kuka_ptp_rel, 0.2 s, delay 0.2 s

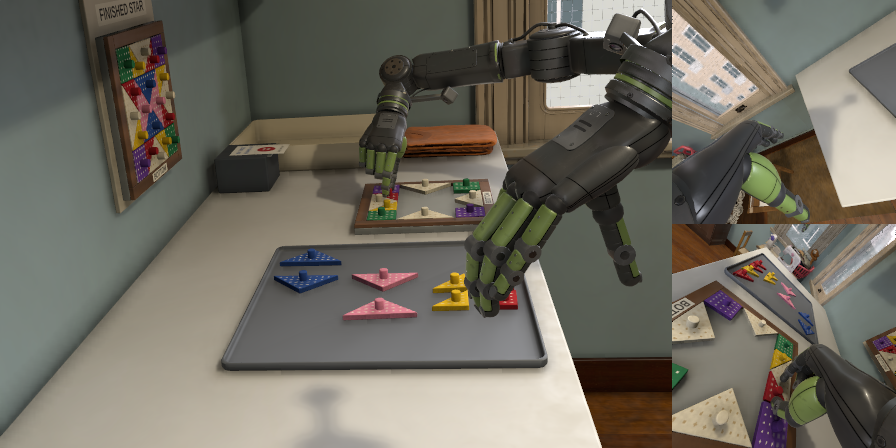R joints 77 68 -83 43 134 -82 -101, 485 -533 796, 13 6 -99, 38 92 10, 12, tips 15 28 123, 15 67 125, 6 42 72, -10 40 65, -21 39 59. L joints 69 59 -38 109 65 -96 35, 498 316 971, 0 0 -100, -100 0 0, 96, tips 15 12 123, 21 -106 124, 4 -106 125, -13 -107 122, -28 -104 102. Torso joints 288. Base. Camera 709 846 1223, -8 -94 -33, -99 11 -8

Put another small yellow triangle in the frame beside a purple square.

R: PTP_REL {A1 1.41, A2 2.02, A3 0.27, A4 5.06, A5 -1.35, A6 0.86, A7 4.17}
R: GRIP(15.3)
R: SET_thumb({thumb_x -0.1, thumb_y 5.5, thumb_z -0.2})
